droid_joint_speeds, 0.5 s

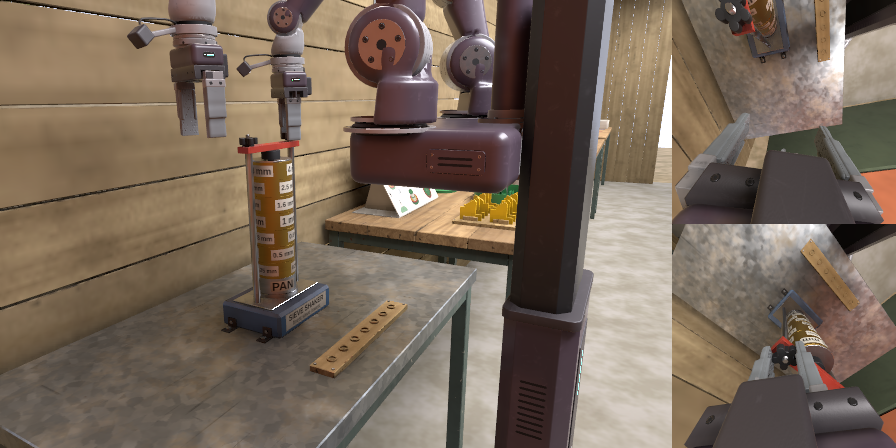R joints -28 13 23 101 -1 43 154, 383 -18 1144, 0 -1 -100, -81 58 0, 33. L joints 13 -1 25 113 0 44 -124, 354 259 1170, -1 0 -100, -93 36 1, 94. Torso joints 854. Base. Camera -234 829 1210, 50 -83 -24, -86 -51 -2

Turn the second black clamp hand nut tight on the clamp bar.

[0.00, -0.01, 0.00, 0.01, 0.00, 0.00, -0.22, 0.51, 0.00, 0.00, 0.00, 0.00, 0.00, 0.00, 0.00, 0.00, 0.000, 0.000, 0.000, 0.000]
